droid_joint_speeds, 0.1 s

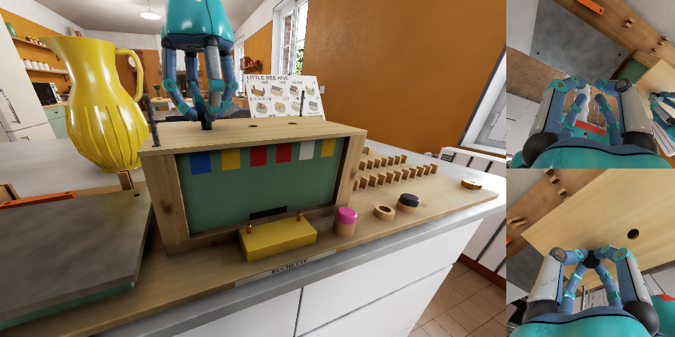R joints 114 35 -96 91 -63 74 55, 439 -42 177, 0 1 -100, -96 -29 0, 18, tips 0 -15 122, 16 0 122, 0 17 122, -16 0 123. L joints 105 58 -74 106 -67 94 59, 408 167 260, 1 0 -100, 97 -22 1, 22, tips 0 18 123, 18 0 123, 0 -18 123, -18 0 123. Torso joints 481. Base. Head -17 24. Camera 165 -27 208, 87 -27 -41, -30 -96 0

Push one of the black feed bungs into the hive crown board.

[-0.05, -0.02, -0.03, 0.00, -0.04, -0.05, 0.00, 0.98, 0.000, 0.000, 0.000, 0.000, 0.000, 0.000, 0.000, 0.000, 0.000, 0.000, 0.000, 0.000, -0.01, -0.01, 0.00, -0.02, -0.01, 0.00, -0.02, 0.82, 0.000, 0.000, 0.000, 0.000, 0.000, 0.000, 0.000, 0.000, 0.000, 0.000, 0.000, 0.000, 0.000, 0.000, 0.000, 0.00, 0.00, 0.00]
